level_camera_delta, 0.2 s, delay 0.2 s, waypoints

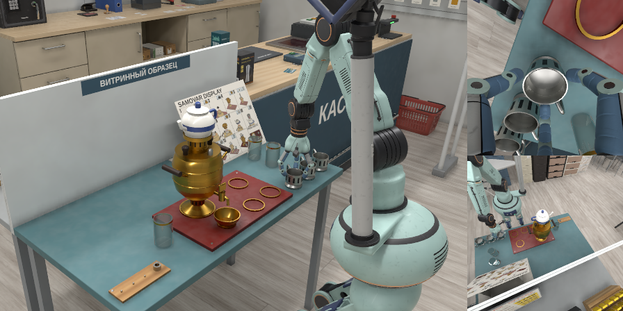R 258 831 1564, 0 100 -1, -76 1 66, 67, tips 0 -42 146, 36 21 146, -35 20 146. Base. Camera 879, 2 44 90, 100 -3 0

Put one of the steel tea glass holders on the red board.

R500514500501500501482t500506500i494497500m505497500 B500500500
